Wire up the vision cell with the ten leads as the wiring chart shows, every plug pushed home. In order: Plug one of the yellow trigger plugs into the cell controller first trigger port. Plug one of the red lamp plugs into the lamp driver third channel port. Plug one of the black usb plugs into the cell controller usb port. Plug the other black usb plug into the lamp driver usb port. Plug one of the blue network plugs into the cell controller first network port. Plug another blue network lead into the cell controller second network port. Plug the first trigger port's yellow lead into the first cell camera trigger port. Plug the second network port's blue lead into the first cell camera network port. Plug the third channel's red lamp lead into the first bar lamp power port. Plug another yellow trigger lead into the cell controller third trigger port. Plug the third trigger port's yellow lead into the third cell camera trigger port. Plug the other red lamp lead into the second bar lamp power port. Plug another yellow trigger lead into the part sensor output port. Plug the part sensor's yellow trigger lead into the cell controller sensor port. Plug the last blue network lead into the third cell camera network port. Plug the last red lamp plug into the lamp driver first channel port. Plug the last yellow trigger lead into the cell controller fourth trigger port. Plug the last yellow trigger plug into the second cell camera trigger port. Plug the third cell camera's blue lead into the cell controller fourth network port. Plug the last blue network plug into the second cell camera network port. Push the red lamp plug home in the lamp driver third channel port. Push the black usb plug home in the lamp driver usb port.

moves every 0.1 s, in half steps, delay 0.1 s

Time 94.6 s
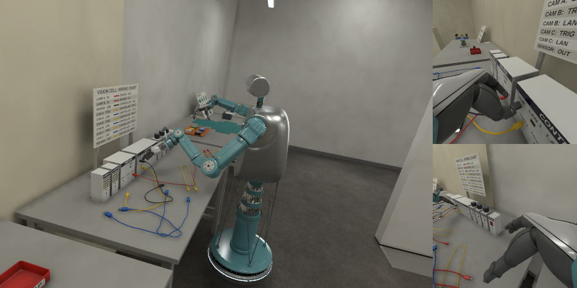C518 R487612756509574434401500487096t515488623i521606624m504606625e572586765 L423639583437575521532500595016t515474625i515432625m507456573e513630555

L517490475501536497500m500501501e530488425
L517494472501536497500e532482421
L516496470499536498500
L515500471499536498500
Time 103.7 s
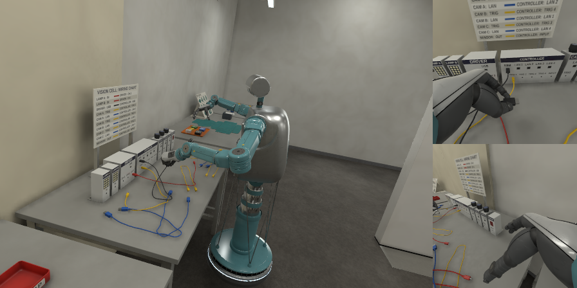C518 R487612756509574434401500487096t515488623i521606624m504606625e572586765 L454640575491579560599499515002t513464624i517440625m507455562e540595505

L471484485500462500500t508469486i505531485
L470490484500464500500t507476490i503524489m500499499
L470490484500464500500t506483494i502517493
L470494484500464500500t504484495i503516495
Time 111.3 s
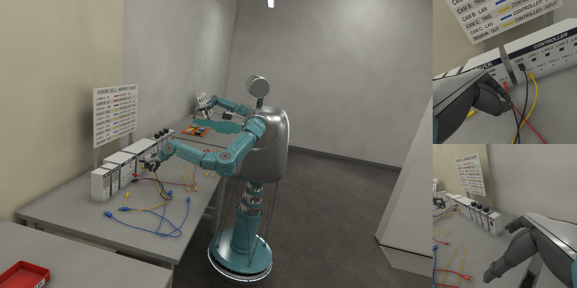C518 R487612756509574434401500487096t515488623i521606624m504606625e572586765 L436648564499594534600502495000t515462624i516444625m506457574e526604514

L505518504496522498500
L505524504497512499500
L504522502
hold
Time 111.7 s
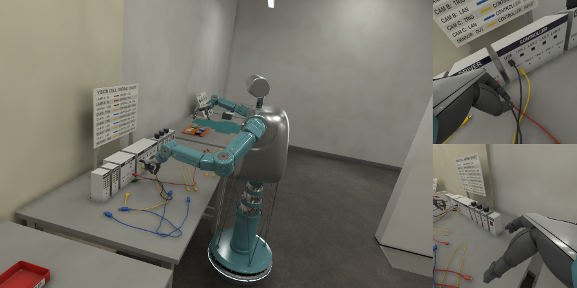C518 R487612756509574434401500487096t515488623i521606624m504606625e572586765 L438652565506595530598500479000t515462624i516444625m506457574e525605515

hold
hold
L500514500
L501528502
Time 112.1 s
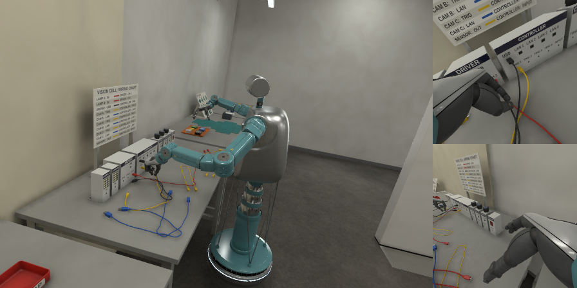C518 R487612756509574434401500487096t515488623i521606624m504606625e572586765 L438653565506595530598501479000t515462624i516444625m506457574e525606516

L500536500
L498534497
L497530485
L495526474
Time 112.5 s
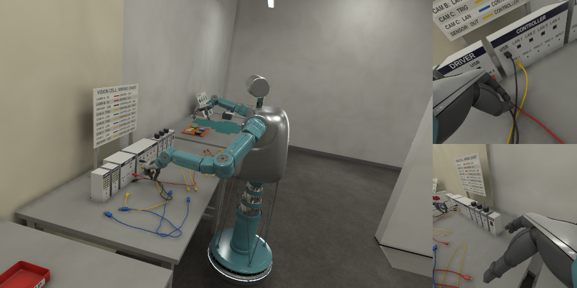C518 R487612756509574434401500487096t515488623i521606624m504606625e572586765 L438660565506595530598501479000t515462624i516444625m506457574e525608517

L491522468
L491520468
L490514466
L490510463
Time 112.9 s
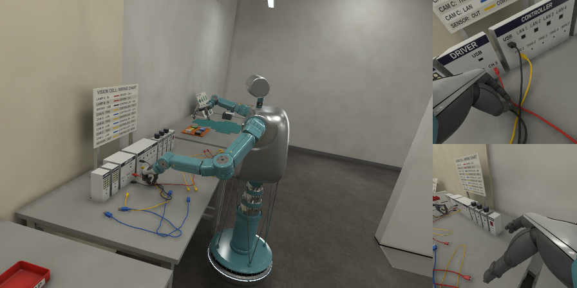C518 R487612756509574434401500487096t515488623i521606624m504606625e572586765 L436665559506595530598501479000t515462624i516444625m506457574e525610518

L492504462
L492504462499500498500
L491504458
L491506458
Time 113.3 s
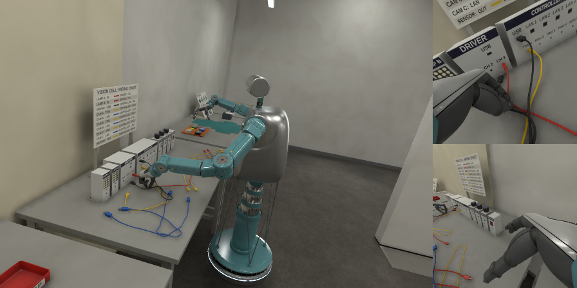C518 R487612756509574434401500487096t515488623i521606624m504606625e572586765 L434665551506595531598501479000t515462624i516442626m506457574e524610518

L490500463t500501501
L490500463
L490500463
L490502463t499501500
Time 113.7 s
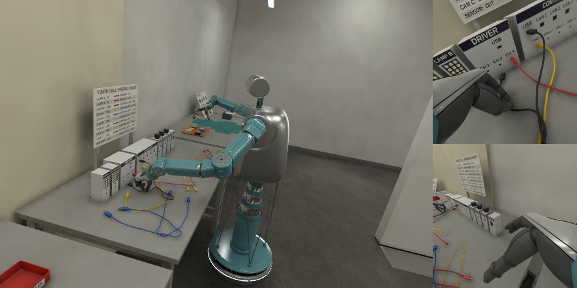C518 R487612756509574434401500487096t515488623i521606624m504606625e572586765 L432666543507595530598500479000t516463624i516443625m506457574e523610519

L491502468
L495500477t498501500
L497488492
L501474504e501482487
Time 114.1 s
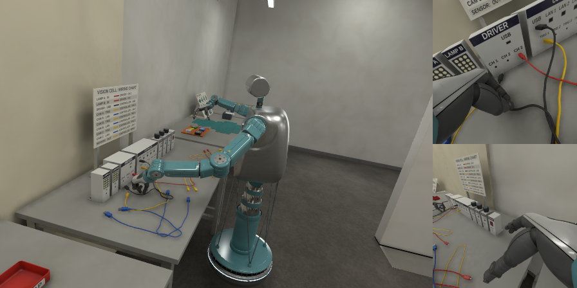C518 R487612756509574434401500487096t515488623i521606624m504606625e572586765 L431666536507595530598500479000t516463624i516443625m506457574e521609520

L502458506
L501450502t500499500
L500450500
L499452498
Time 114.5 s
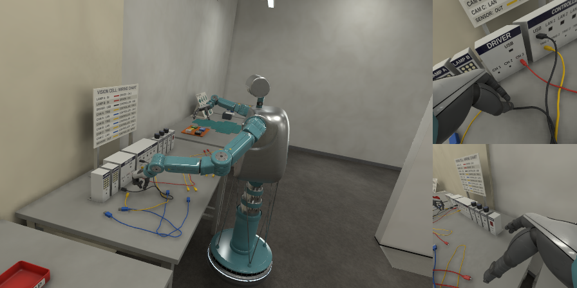C518 R487612756509574434401500487096t515488623i521606624m504606625e572586765 L431658537506595530598500479000t515463625i516443625m506457574e522605517

L499462498
L500474500
L500488500
hold
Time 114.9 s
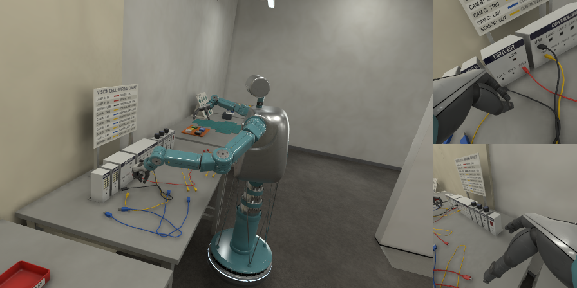C518 R487612756509574434401500487096t515488623i521606624m504606625e572586765 L431650537507595530598500479000t515462625i516443625m506457574e522602516

hold
L500490500
L500480500
L500466500
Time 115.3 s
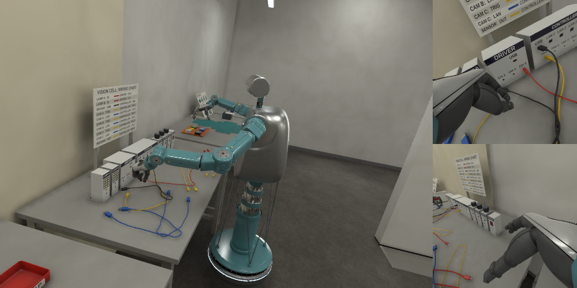C518 R487612756509574434401500487096t515488623i521606624m504606625e572586765 L431649537507595530598500479000t515462625i516443625m506457574e522602515

L500456500
L500454500
L500462500
L500478500
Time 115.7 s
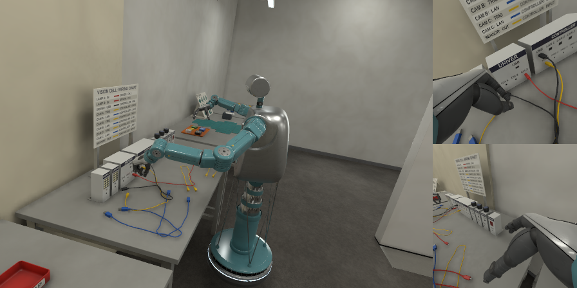C518 R487612756509574434401500487096t515488623i521606624m504606625e572586765 L431641537506595530598500479000t515462625i516443625m506457574e522598514

hold
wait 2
L500500500t500502500i499498501
Lt500512502i499486503
Lt500529502i498468502
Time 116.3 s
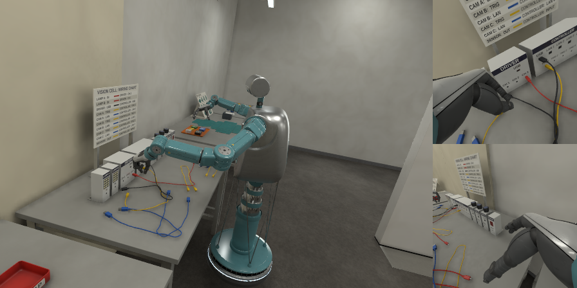C518 R487612756509574434401500487096t515488623i521606624m504606625e572586765 L431638537507595530598500479000t515462625i516443626m506457574e522598514

Lt500541500i498458498
Lt500539497i500464495
hold
hold
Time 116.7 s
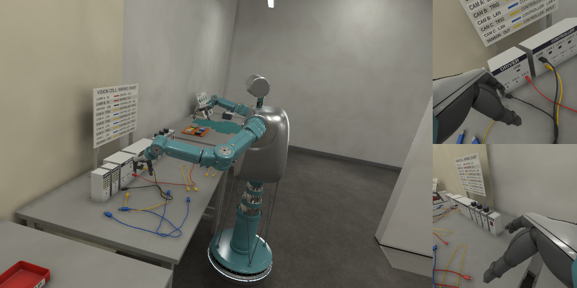C518 R487612756509574434401500487096t515488623i521606624m504606625e572586765 L431638537507595530598500479056t515500626i514403626m506457574e522598514

hold
Lt501502499i501499500
hold
hold
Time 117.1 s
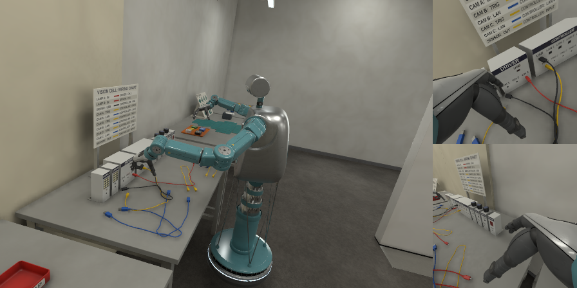C518 R487612756509574434401500487096t515488623i521606624m504606625e572586765 L431638537507595530598500479071t515511623i515394623m506457574e522598514

L498502501502494499500t500493501i500509502
L497506502504486499500t500487502i500515502
L496510501504480499500t500485500i500517497
L496512501504474499500t500486494i500513493
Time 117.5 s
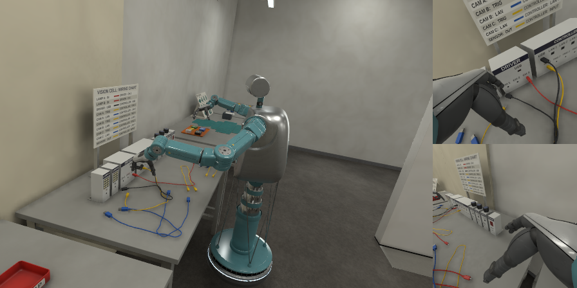C518 R487612756509574434401500487096t515488623i521606624m504606625e572586765 L430638537505595532599500483062t515506624i515402625m506457574e523598514

L494512502507470500500t500488488i500511485
L492514503507466500500t501488484i501511486
L492516503507464500500t501490487i501510489
L492516503508464502500t501488493i501510496
